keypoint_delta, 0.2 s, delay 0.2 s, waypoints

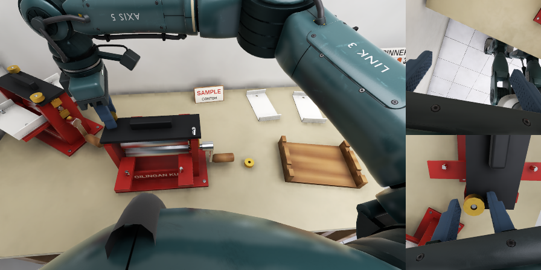R -208 307 315, 0 100 2, 31 2 -95, 38. L -443 125 86, 0 100 0, 97 0 26, 110. Base. Head -15 50. Camera 502, 0 76 64, 100 0 0

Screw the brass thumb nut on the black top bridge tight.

R497498510500499500499500500 L500500500 B500500501 E499500
